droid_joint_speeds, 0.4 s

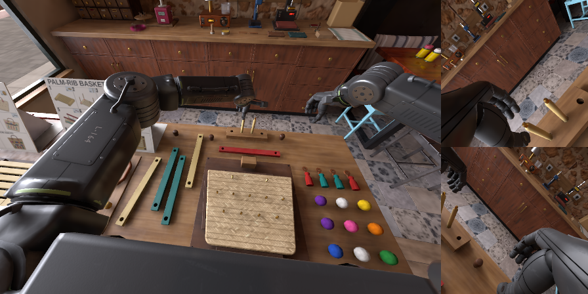R joints 92 64 -89 105 70 -62 38, 566 -279 212, 0 0 -100, 99 14 0, 38, tips 13 14 105, 18 64 105, 3 64 105, -10 65 102, -24 67 91. L joints 92 7 -104 70 62 -58 66, 636 -47 137, 0 0 -100, -99 16 0, 29, tips 13 -19 105, 18 -61 105, 3 -60 105, -10 -60 102, -24 -64 92. Torso joints 708. Base. Camera 128 6 570, 59 6 -80, 10 -99 0

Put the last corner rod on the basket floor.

[0.00, 0.00, 0.00, 0.00, 0.00, 0.00, 0.00, 0.53, 0.000, 0.000, 0.000, 0.000, 0.000, 0.000, 0.000, 0.000, 0.000, 0.000, 0.000, 0.000, 0.000, 0.000, 0.000, -0.19, -0.07, -0.12, -0.14, -0.15, 0.18, 0.09, 0.67, -0.001, 0.000, 0.000, 0.000, 0.004, 0.000, 0.000, 0.002, 0.000, 0.000, 0.003, 0.000, 0.000, 0.004, -0.001, 0.000, 0.000, 0.000, 0.000]
